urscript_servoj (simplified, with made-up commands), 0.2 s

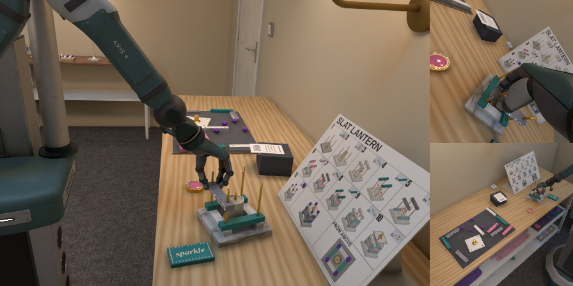R joints -94 28 116 -2 -8, 9 542 106, 9 2 -100, -19 98 0, 17, tips 16 30 124, 21 62 126, 4 62 125. Torso joints 615. Base. Camera 745 345 545, -89 24 -39, 24 97 5
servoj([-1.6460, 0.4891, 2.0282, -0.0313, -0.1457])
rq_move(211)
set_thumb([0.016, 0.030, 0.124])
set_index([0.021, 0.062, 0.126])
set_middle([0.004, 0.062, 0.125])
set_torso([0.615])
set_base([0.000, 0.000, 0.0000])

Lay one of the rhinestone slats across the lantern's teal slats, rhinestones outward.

servoj([-1.6463, 0.5154, 2.0292, -0.0589, -0.1457])
rq_move(249)
set_thumb([0.017, 0.048, 0.119])
set_index([0.021, 0.051, 0.121])
set_middle([0.004, 0.057, 0.123])
set_base([0.000, 0.000, 0.0002])
